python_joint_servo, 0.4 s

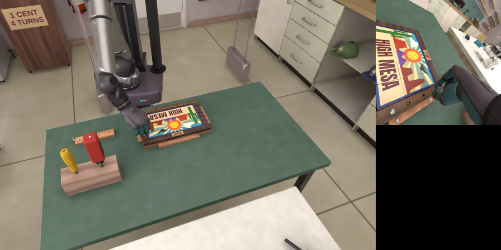R joints 25 9 31 119 43 37 -84, 438 125 902, 0 0 -100, 54 84 0, 0, tips 15 35 125, 17 56 125, 6 44 72, -10 40 64, -21 39 57. Torso joints 556. Base. Camera 1136 291 1675, -69 1 -73, 2 100 0
arm.servo_j([0.434, 0.155, 0.533, 2.076, 0.747, 0.649, -1.463])
arm.gripper.move(0.000)
arm.move_thumb(0.015, 0.035, 0.125)
arm.move_index(0.017, 0.056, 0.125)
arm.move_middle(0.006, 0.044, 0.072)
arm.move_ring(-0.010, 0.040, 0.064)
arm.move_little(-0.021, 0.039, 0.057)
torso.move(0.556)
base.move(0.000, 0.000, 0.000)

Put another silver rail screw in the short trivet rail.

arm.servo_j([0.435, 0.169, 0.536, 2.089, 0.760, 0.627, -1.486])
arm.move_thumb(0.015, 0.037, 0.124)
arm.move_index(0.017, 0.053, 0.124)
arm.move_little(-0.021, 0.039, 0.058)
